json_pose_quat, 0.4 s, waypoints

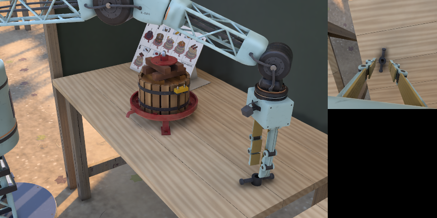R 688 -876 835, 0 0 -100, 29 96 0, 52. Camera -70 -1513 1531, 47 74 -47, 84 -54 0
{"arm": {"position": [0.688, -0.876, 0.835], "rotation": [0.001, -0.146, -0.989, -0.002], "gripper": 0.052}}

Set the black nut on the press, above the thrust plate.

{"arm": {"position": [0.687, -0.876, 0.789], "rotation": [0.000, -0.146, -0.989, 0.000]}}
